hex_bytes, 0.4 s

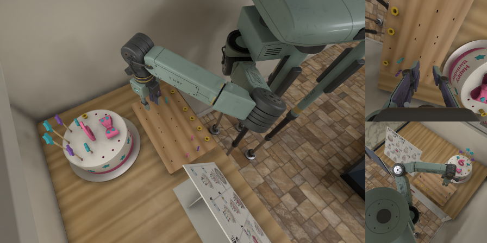R -116 592 397, -1 100 -1, -61 -1 -79, 31. Base. Camera 1591, 1 88 47, 100 -1 0

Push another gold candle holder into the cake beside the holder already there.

A54565909800804451B86800800800
